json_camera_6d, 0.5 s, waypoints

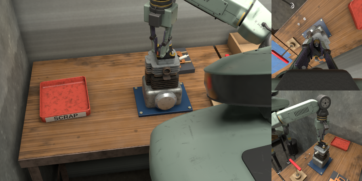R 73 -131 1050, 2 75 66, -88 -30 36, 21. Base. Camera 846, -2 -75 -66
{"arm": {"position": [0.073, -0.131, 1.050], "rotation": [-0.471, 0.591, -0.655, -0.882, -0.300, 0.363], "gripper": 0.021}, "base": [0.000, 0.000, 0.000]}

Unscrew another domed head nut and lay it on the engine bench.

{"arm": {"position": [0.071, -0.130, 1.050], "rotation": [-0.992, 0.098, -0.085, -0.129, -0.655, 0.744], "gripper": 0.008}, "base": [0.000, 0.000, 0.000]}
